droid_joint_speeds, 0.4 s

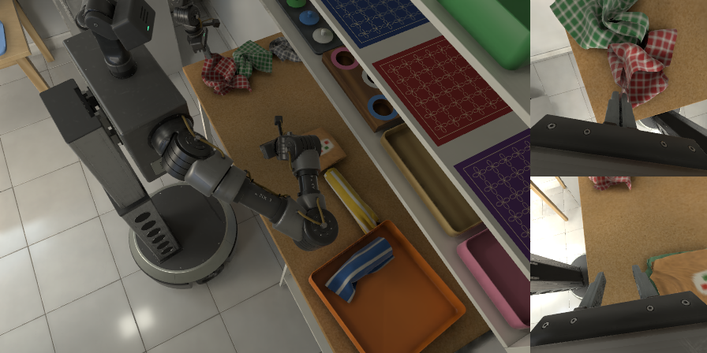R joints 53 60 -62 133 -64 -7 71, 378 -202 982, 8 58 -81, 99 -13 0, 48. L joints 91 57 -116 126 -54 -21 116, 434 306 939, 22 -17 -96, -59 -81 1, 2. Torso joints 820. Base. Camera -63 -752 2175, 27 35 -90, 82 -57 2

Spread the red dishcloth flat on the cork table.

[-0.11, 0.05, 0.04, -0.06, 0.18, 0.08, -0.15, 0.54, 0.32, -0.11, 0.09, 0.12, -0.15, 0.34, -0.07, 1.00, 0.001, 0.000, 0.000, 0.000]
